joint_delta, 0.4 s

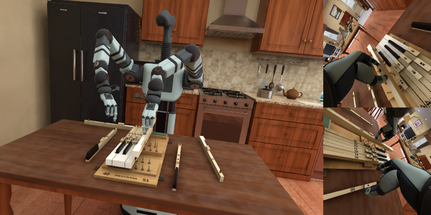R joints 142 25 9 111 -6 -10 -56, 512 -178 127, 0 1 -100, 71 70 0, 43, tips 12 1 104, 13 77 105, 6 36 62, -8 33 56. L joints 125 -6 38 82 39 -6 2, 599 12 123, -3 0 -100, -100 -1 3, 19, tips 12 -17 104, 13 -60 105, 6 -37 57, -9 -31 53. Torso joints 687. Base. Camera 1372 159 410, -97 -11 -23, -14 99 10

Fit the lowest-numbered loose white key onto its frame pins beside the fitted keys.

R500500500500500500500499t500500500i500500500m500500500r500499499 L486499496496497507505485t501484497i502517496m500500500r500500500 B500500500
